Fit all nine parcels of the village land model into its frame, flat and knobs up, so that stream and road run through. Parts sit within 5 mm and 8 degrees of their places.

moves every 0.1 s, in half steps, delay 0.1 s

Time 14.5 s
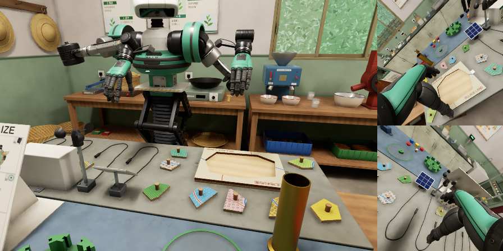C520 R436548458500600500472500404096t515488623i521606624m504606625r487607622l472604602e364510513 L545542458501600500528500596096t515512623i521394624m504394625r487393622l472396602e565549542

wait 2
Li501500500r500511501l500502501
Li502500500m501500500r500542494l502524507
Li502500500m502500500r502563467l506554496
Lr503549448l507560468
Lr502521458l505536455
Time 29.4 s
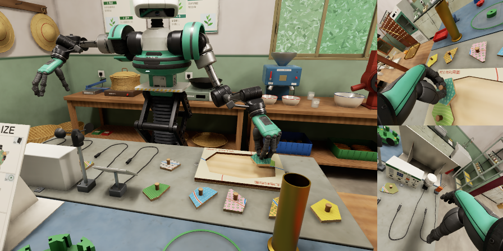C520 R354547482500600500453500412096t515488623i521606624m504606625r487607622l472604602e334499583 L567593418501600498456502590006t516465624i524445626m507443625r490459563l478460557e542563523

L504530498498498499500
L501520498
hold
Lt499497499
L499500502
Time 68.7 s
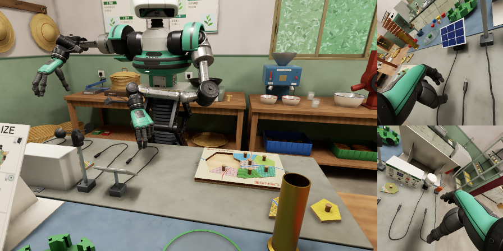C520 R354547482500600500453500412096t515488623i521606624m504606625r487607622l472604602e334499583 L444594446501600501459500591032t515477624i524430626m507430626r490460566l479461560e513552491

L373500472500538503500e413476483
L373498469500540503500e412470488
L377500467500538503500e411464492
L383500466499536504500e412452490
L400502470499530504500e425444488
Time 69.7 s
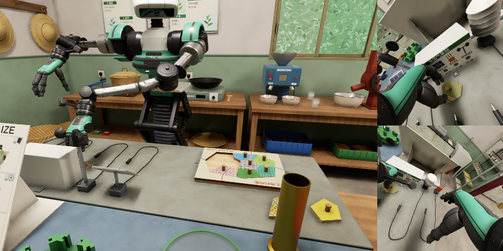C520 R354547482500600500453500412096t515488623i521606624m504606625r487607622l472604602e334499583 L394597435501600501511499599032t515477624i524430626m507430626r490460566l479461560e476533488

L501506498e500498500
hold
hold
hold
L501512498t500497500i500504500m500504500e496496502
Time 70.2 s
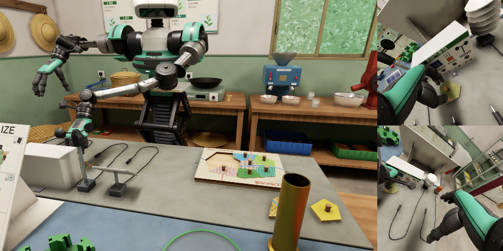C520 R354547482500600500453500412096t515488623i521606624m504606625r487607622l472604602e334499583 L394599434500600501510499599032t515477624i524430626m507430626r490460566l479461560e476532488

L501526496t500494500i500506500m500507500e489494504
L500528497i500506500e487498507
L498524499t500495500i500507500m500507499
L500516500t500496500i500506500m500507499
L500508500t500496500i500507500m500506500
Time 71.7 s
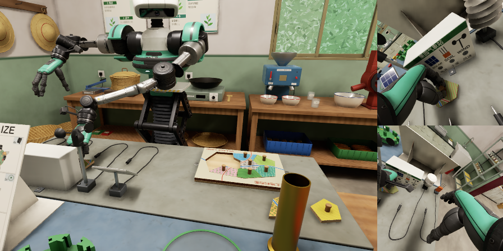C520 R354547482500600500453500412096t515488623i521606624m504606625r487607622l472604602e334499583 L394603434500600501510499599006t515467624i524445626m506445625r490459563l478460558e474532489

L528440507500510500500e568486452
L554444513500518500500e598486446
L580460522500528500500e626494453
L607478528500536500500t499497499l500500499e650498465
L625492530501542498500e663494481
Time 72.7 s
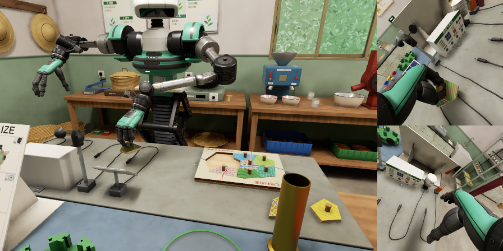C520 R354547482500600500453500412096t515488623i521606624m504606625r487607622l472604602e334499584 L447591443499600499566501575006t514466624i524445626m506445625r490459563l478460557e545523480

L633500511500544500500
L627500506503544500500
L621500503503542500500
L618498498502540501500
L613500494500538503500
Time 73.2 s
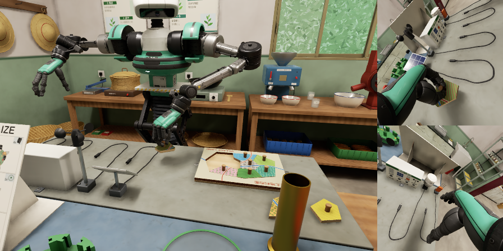C520 R354547482500600500453500412096t515488623i521606624m504606625r487607622l472604602e334499584 L480591444499600500590501543006t514466624i524445626m506445625r490459563l478460557e568510495

L616500491499538502500
L621500488500540500500
L625500486502542501500
L628500483502544501500
L629498478500544500500
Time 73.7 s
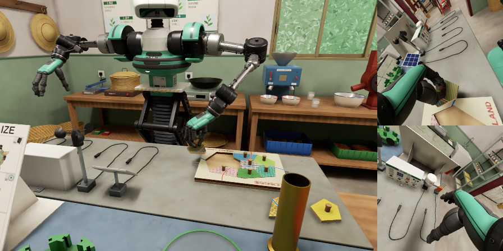C520 R355547482500600500453500412096t515488623i521606624m504606625r487607622l472604602e334499583 L513591440498600500600502507006t514466624i524445626m506445625r490459563l478460557e575507504

L624500477500542500500
L609504478500538500500t502497500e483506473
L585510481500528500500
L558516486501520498500
L532532492503512497500
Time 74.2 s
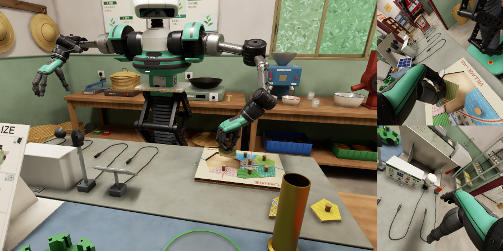C520 R355547482500600500453500412096t515488623i521606624m504606625r487607622l472604602e334499583 L539593435496600500597504477006t515466625i524445626m506445625r490459563l478460557e571510499

L512536494
L504528498
L502516501
L500506500
hold
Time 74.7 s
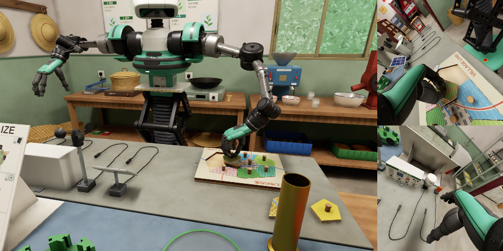C520 R355547482500600500453500412096t515488623i521606624m504606625r487607622l472604602e334499583 L540599434497600501597503475006t515466625i524445626m506445625r490459563l478460557e568513496

Lt500497499
hold
L497500500498500499500
L493504502
L490506502497500497500
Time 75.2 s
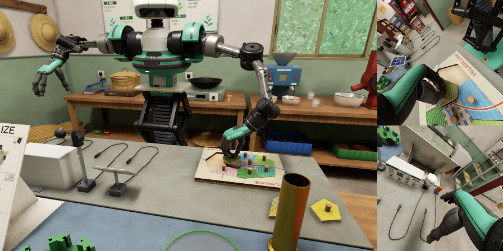C520 R355547482500600500453500412096t515488623i521606624m504606625r487607622l472604602e334499583 L540599434498600500597502475006t514466625i524445626m506445625r490459563l478460557e568513496

hold
L500504500
L500510500
L500512500
L504510498
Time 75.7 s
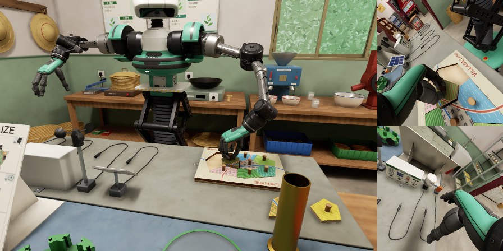C520 R355547482500600500453500412096t515488623i521606624m504606625r487607622l472604602e334499583 L539602434498600499597501475006t514466624i524445626m506445625r490459563l478460557e568514496

L505508497
L505506497
L504504498
L500504500
hold
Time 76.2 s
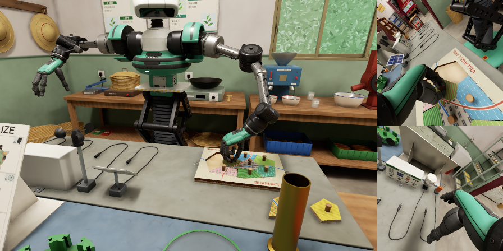C520 R355547482500600500453500412096t515488623i521606624m504606625r487607622l472604602e334499583 L540604433498600499597501475006t514466624i524445626m506445625r490459563l478460557e567515495

hold
Lt500498499i500501499
Lt500499500i500501500
L500498500t500501500i500499500m500499500
L500496500t500501500i500499500
Lt500502500i500498500m500498500
L502496501t500502500i500497500m500497500
L502494501t500504500i500495500m500495500
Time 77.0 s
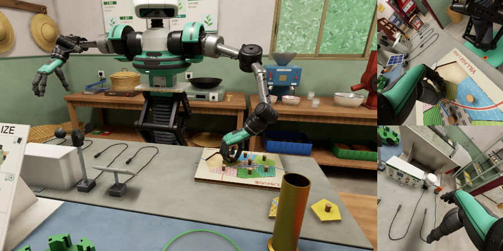C520 R355547482500600500453500412096t515488623i521606624m504606625r487607622l472604602e334499583 L540603433498600499597501475010t514468625i524444626m506443625r490459563l478460557e567515496

L500490500t501509500i500488500m500489500r500500501l500500501
L500480500i500488500m500489500r500500502
L500466500t501504500i500492500l500500502
L500440500
L499422502501500498500r500501501
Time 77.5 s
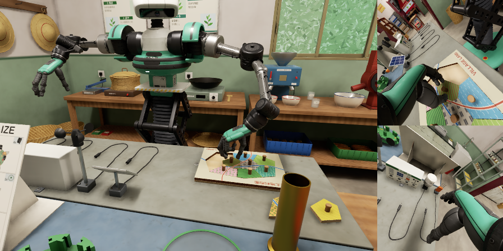C520 R355547482500600500453500412096t515488623i521606624m504606625r487607622l472604602e334499583 L540597433499600499597501475031t515476625i524430626m506431625r490459565l478460559e570511498

L500432500l501501501
L500456500501500498500
L500478500
hold
hold
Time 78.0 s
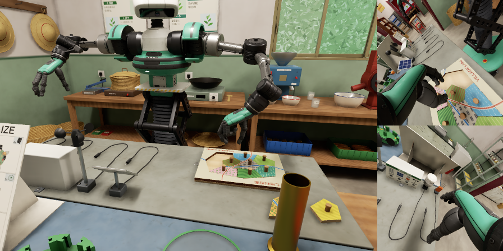C520 R354547482500600500453500412096t515488623i521606624m504606625r487607622l472604602e334499583 L540584434500600500597500475031t515476625i524430626m506430625r490460566l479461560e573508501

hold
hold
B501507501
B501518503
B502530505
B503540507
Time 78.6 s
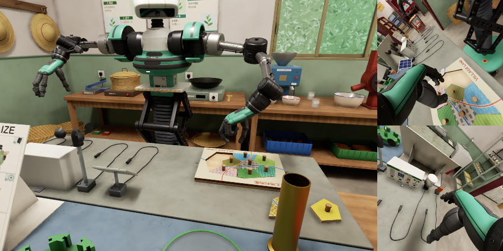C520 R358548480501600500453500412096t515488623i521606624m504606625r487607622l472604602e340499580 L544584433500600500597499475031t515476625i524430626m506430625r490460566l479461560e580508499

B504547508
B504551508
B504551508
B504548508
B503542507
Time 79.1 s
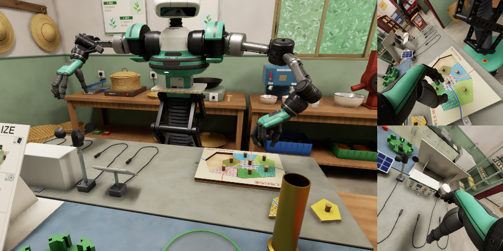C520 R387547467500600500456500410096t515488623i521606624m504606625r487607622l472604602e365499567 L575585426500600500598500478031t515476625i524430626m506430625r490460566l479461560e607508493

B502534506
B502523504
B501511502
hold
hold
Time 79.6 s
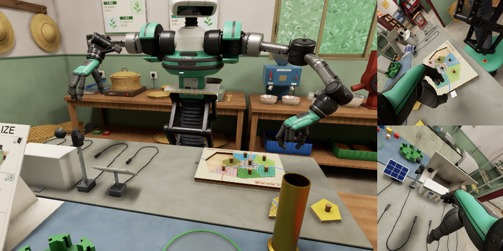C520 R402547461499600500457500409096t515488623i521606624m504606625r487607622l472604602e375499562 L590585423499600500598501480031t515476625i524430626m506430625r490460566l479461560e618508492

hold
hold
hold
hold
hold
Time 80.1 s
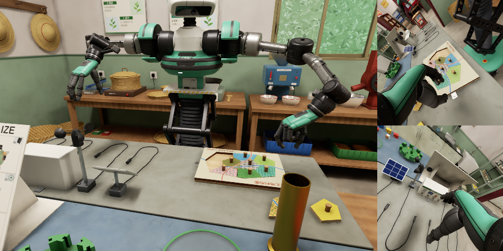C520 R401547462500600500457500409096t515488623i521606624m504606625r487607622l472604602e375499562 L589585423500600500598500480031t515476625i524430626m506430625r490460566l479461560e618508492

hold
hold
L495500491500492500500
L491500477500484500500
L481500456500470500500
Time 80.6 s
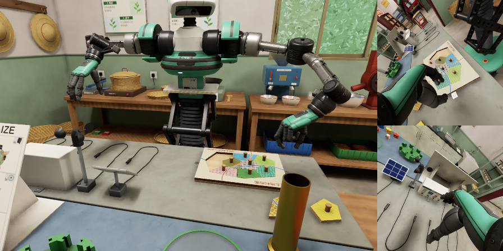C520 R401547462500600500457500409096t515488623i521606624m504606625r487607622l472604602e375499562 L588584422500600500599500484031t515476625i524430626m506430625r490460566l479461560e617508491

L471498438500454500500
L460498419500438500500
L453498402498428499500
L450500397498424499500
L451500396498422499500e469500462
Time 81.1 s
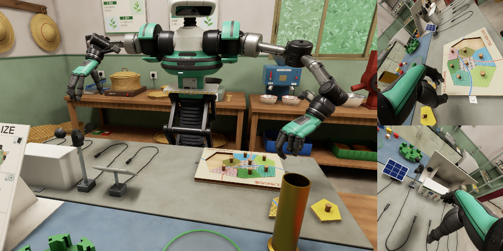C520 R401547462500600500457500410096t515488623i521606624m504606625r487607622l472604602e375499562 L578584401500600501594499535031t515476625i524430626m506430625r490460566l479461560e611511483

L451502398498424499500e461494456
L454504401497428500500e452496451
L462518417497438500500
L469534436496452499500
L480548458496470499500
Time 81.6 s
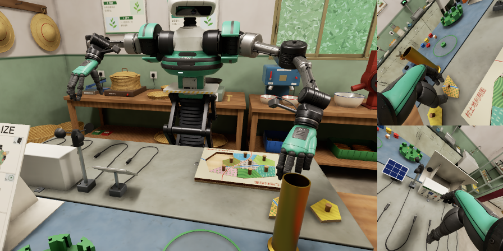C520 R401547462500600500457500410096t515488623i521606624m504606625r487607622l472604602e375499562 L566588377499600502554499584031t515476625i524430626m506430625r490460566l479461560e598512471

L491552477498484499500
L498542493
L500526500498498499500
L502514501
hold
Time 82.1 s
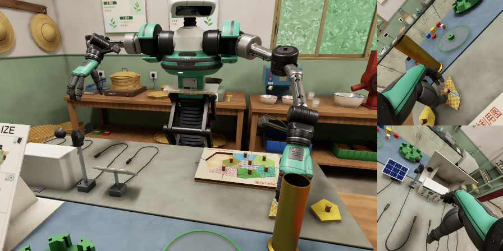C520 R401547462500600500457500409096t515488623i521606624m504606625r487607622l472604602e375499562 L564598373500600501544499590031t515476625i524430626m506430625r490460566l479461560e592517468

hold
hold
L500512500t500494500i500506500m500505500
L503524500497500500500
L503528500t500495500i500506500m500505500
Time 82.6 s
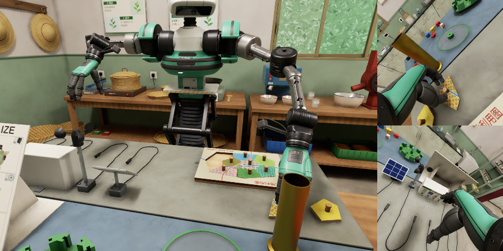C520 R401547462500600500457500409096t515488623i521606624m504606625r487607622l472604602e375499562 L564601373500600500544500590023t515472625i524434626m506434625r490460566l479461560e591518468

L500524500t500495500i500506500m500505500
L500516500t500496500i500506500m500505500
L500508500t500495500i500506500m500505500
Lt500495500i500506500m500505500
Lt500495500i500507500m500505500
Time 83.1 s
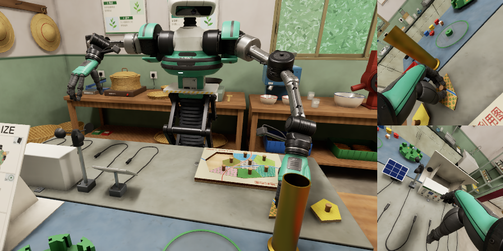C520 R401547462500600500457500409096t515488623i521606624m504606625r487607622l472604602e375499562 L564605372500600499544501590008t515466625i524443626m506441625r490460566l479461560e589521468

Lt500499500m500505500
Lt500496498i499502498m500501499l500500499
Lr500499498l500500498
Lt500496499i499500499
L500498500l500499498
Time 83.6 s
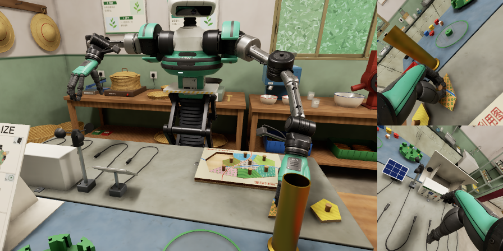C520 R401547462500600500457500409096t515488623i521606624m504606625r487607622l472604602e375499562 L564605372500600499544501590006t515464624i524445625m506442625r490459564l479461558e589521468

L500488500
L499474502
L495454509500496500500e530460504
L485440521500494500500e542442511
L472446544502488501500
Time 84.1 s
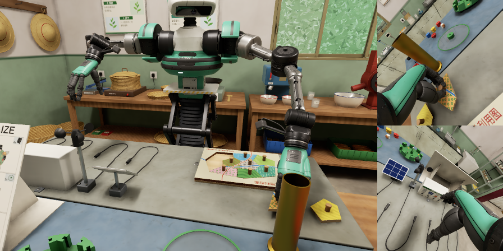C520 R401547462500600500457500409096t515488623i521606624m504606625r487607622l472604602e375499562 L562596374500600499542501591006t515464625i524445626m506442625r490459564l478460557e595513470

L457460563502482501500
L446480579502478501500
L436494587502476501500
L431500594500474500500
L426498597499472502500
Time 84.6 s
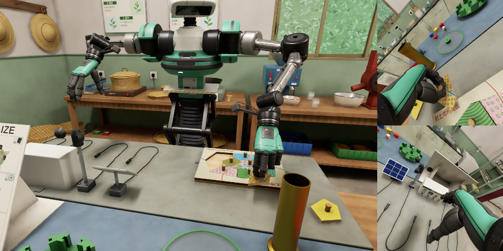C520 R401547462500600500457500409096t515488623i521606624m504606625r487607622l472604602e375499562 L548591396500600499523501597006t515464625i524445626m506442625r490459564l478460557e606505477

L423498600499470502500
L425498601499470502500
L428498598500472500500e483512483
L431500594500474500500
L442506577500478500500
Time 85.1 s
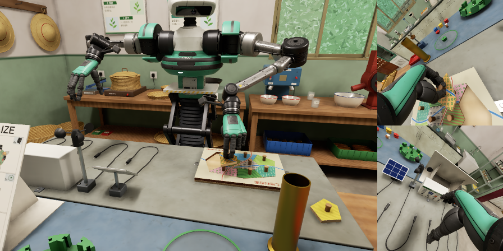C520 R401547462500600500457500409096t515488623i521606624m504606625r487607622l472604602e375499562 L529590423500600497496503600006t515464625i524445626m506442625r490459564l478460557e604509475

L456512557503482500500
L474524535503490500500
L488536518
L496534507500498500500
L499524502
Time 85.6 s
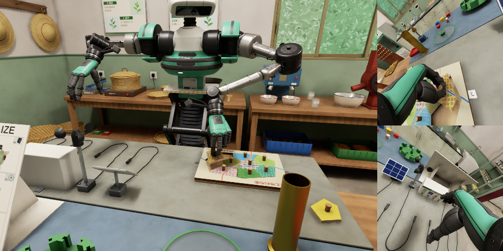C520 R401547462500600500457500409096t515488623i521606624m504606625r487607622l472604602e375499562 L523597432500600497487503599006t515464625i524445626m506442625r490459564l478460557e598515472

L500512500
hold
hold
L500504497501496498500
L500508497503492497500e483500489
L498508499
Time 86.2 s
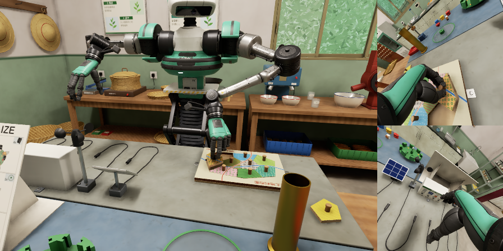C520 R401547462500600500457500409096t515488623i521606624m504606625r487607622l472604602e375499562 L523599432501600498485502599006t515464625i524445626m506442625r490459564l478460557e596516471

L500506500
L502510501500498500500
L500510500
L498510499
L498510499
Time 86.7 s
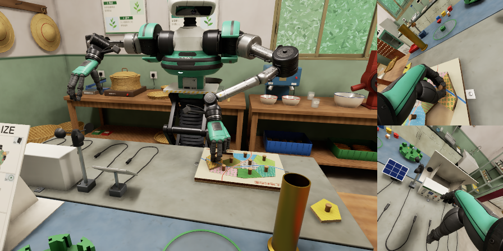C520 R401547462500600500457500409096t515488623i521606624m504606625r487607622l472604602e375499562 L523602432501600498483502598006t515464625i524445626m506442625r490459564l478460557e594517470

L497508497
L497504497
L500502500
L502502501
hold
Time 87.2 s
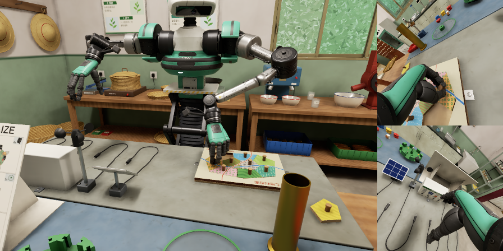C520 R401547462500600500457500409096t515488623i521606624m504606625r487607622l472604602e375499562 L522604432501600498483502598005t515464625i524445625m506442625r490459564l478460557e594518470

L500502500
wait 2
Lt501498499i500501500r500500499
L500498500t500499500i500501500
Lt500501500i500499500m500499500r500500501
L500496500t500501500m500498500r500500501
Lt500502500i500497500m500497500
L500496500t500503500i500497500m500497500
L500494500t500506500i500493500m500495500
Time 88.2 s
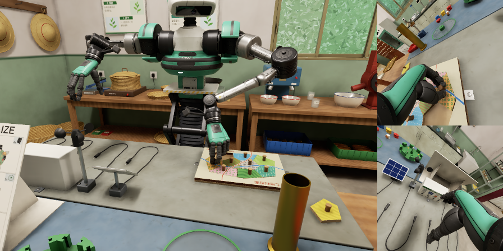C520 R401547462500600500457500409096t515488623i521606624m504606625r487607622l472604602e375499562 L522603432501600498483502598011t515467625i524442626m506439625r490459564l478460557e594518470

L500492500t500510500i500488500m500490500r500500501l500500501
L500486500m500492500l500500502
L503480500r500500502
L511468493t500501500
L521458481500498500500i500499500l501501501
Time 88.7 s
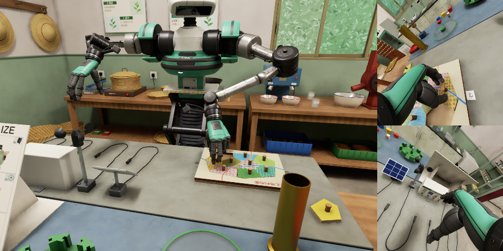C520 R401547462500600500457500409096t515488623i521606624m504606625r487607622l472604602e375499562 L523598431501600498483502598031t515476625i524431626m506430625r490459566l478460559e596516471

L542468464500496500500e528472513
L562482450502494501500
L583492433502492501500
L597498422500490500500
L602500416500490500500e525484520
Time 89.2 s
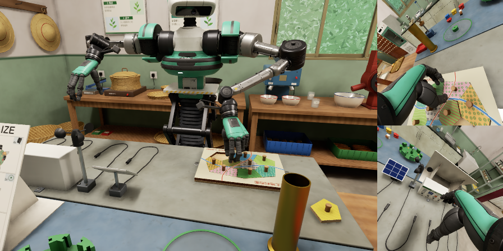C520 R401547462500600500457500409096t515488623i521606624m504606625r487607622l472604602e375499562 L541594415501600499477501597031t515476625i524430626m506430625r490459566l479461559e605510476

L604500414502490501500e517484514
L604498414500490500500e509488508
L605498415500490500500
L602498416500490500500
L602498416499490502500
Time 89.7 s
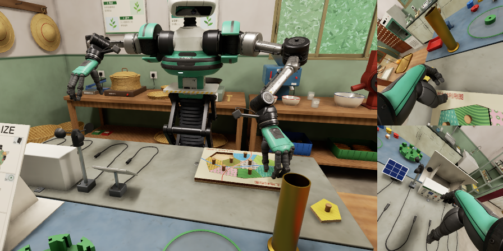C520 R401547462500600500457500409096t515488623i521606624m504606625r487607622l472604602e375499562 L569594391500600501468499595031t515476625i524430626m506430625r490459566l479461559e606508477

L601498417499490502500
L596500421498490499500
L579502435498492499500e463510470
L559504450498494499500
L538512466
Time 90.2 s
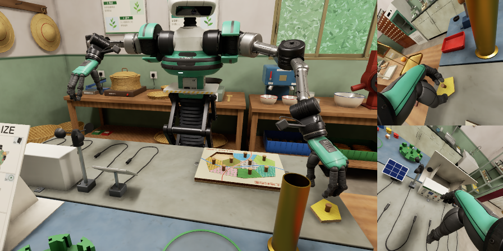C520 R401547462500600500457500409096t515488623i521606624m504606625r487607622l472604602e375499562 L592594372499600500460499592031t515476625i524430626m506430625r490459566l479461559e598511471

L518522484500498500500
L505522494
L501514498
L499508502
hold
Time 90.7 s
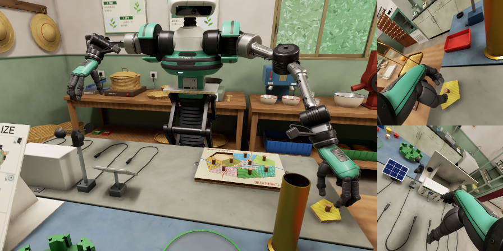C520 R401547462500600500457500409096t515488623i521606624m504606625r487607622l472604602e375499562 L595598369499600501459499591031t515476625i524430626m506430625r490459566l479461559e594515469

hold
hold
L500512500t500496500i500504500m500502500
L500526503498500499500t500494500i500506500m500505500
L500530503t500494500i500506500
L500526503t500495500i500506500m500505500
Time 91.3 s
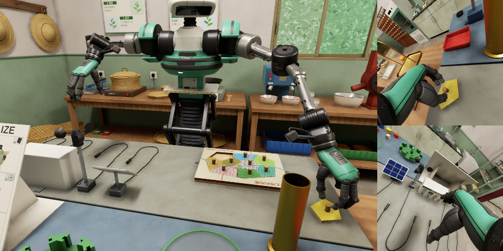C520 R401547462500600500457500409096t515488623i521606624m504606625r487607622l472604602e375499562 L595602370500600500459500591023t515472625i524435626m506433625r490459566l479461559e592517469

L499516502t500495500i500506500m500505500
L500508500t500495500i500506500m500505500
Lt500495500i500506500m500505500
L500500500t500495500i500506500m500505500
Lt500494499i500507499m500505500
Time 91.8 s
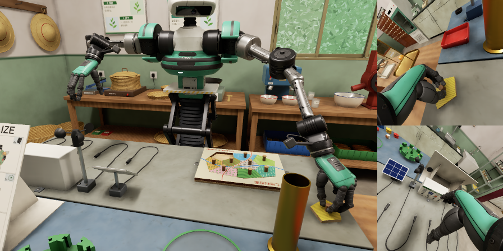C520 R401547462500600500457500409096t515488623i521606624m504606625r487607622l472604602e375499562 L595606370500600500460500591008t515465625i524443626m506441625r490459566l479461559e591519468

Lt500497499i499503499m500501500
Lt500497499i499501499m500500499r500500498l500500499
Ll500499498
L500498500t501497499m500501499r500500498
L500488500r500500498
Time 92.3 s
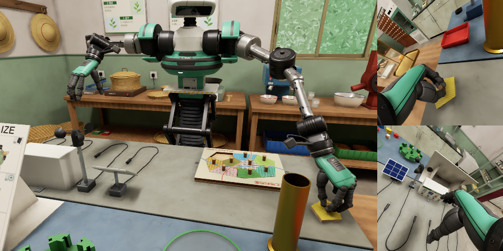C520 R401547462500600500457500409096t515488623i521606624m504606625r487607622l472604602e375499562 L595606370500600500459500591005t515464625i524445626m506441625r490459565l479460558e591519468

L499474502
L492454509500502500500
L484442523500506500500
L469444542500510500500e559454535
L452458559500516500500e558460542
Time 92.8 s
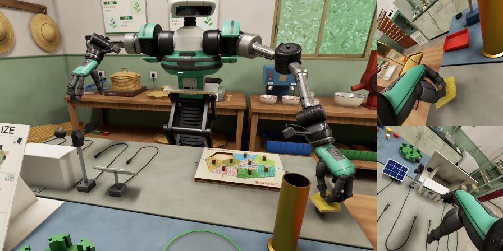C520 R401547462500600500457500409096t515488623i521606624m504606625r487607622l472604602e375499562 L592595373500600499462501593005t515463625i524445626m506441625r490459563l479460557e601510473

L435478576502520501500e553474546
L424492590502524501500e549484550
L420500598500526500500e540492546
L418502598500526500500e533494542
L418502598502526501500e527496537
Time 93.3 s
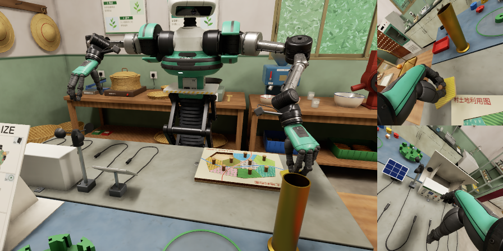C520 R401547462500600500457500409096t515488623i521606624m504606625r487607622l472604602e375499562 L574590396501600498482502598005t515463625i524445626m506441625r490459563l479460557e614506486

L418504598502526501500e520498529
L418502598502526501500
L419502596502526501500
L419502596502526501500
L420500595502526501500
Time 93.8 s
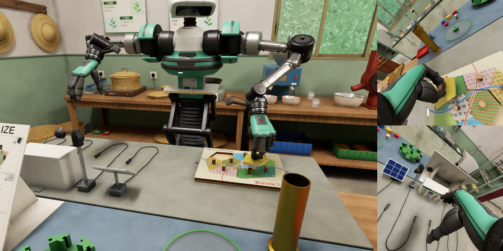C520 R401547462500600500457500409096t515488623i521606624m504606625r487607622l472604602e375499562 L553591422500600498506502600005t515463625i524445626m506441625r490459563l479460557e618506492

L425500591500526500500
L430502585500522500500t499498499l500500499
L444508565502518501500
L459514547502514501500e490506484
L477526528
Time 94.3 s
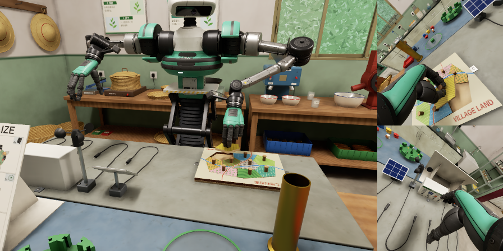C520 R401547462500600500457500409096t515488623i521606624m504606625r487607622l472604602e375499562 L535592444499600498526502597005t515464624i524445626m506441625r490459563l479460557e617509490

L491534511
L497532503500502500500
L500520500
hold
L502502501
